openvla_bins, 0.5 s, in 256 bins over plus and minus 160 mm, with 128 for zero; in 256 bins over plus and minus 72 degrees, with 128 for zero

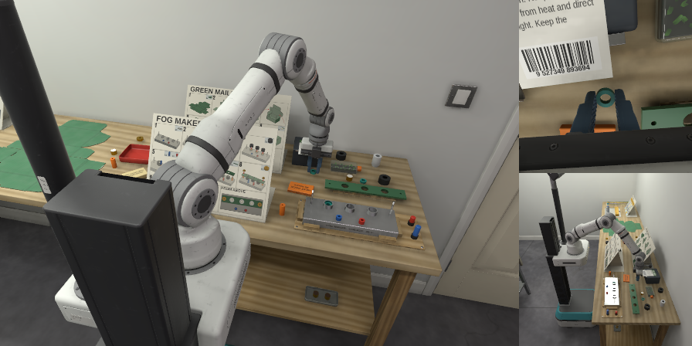R 206 -15 1246, -3 82 57, 98 14 -15, 22. Base. Camera 734, 3 -82 -57

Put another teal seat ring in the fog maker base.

162 162 46 128 128 128 1 128 128 128
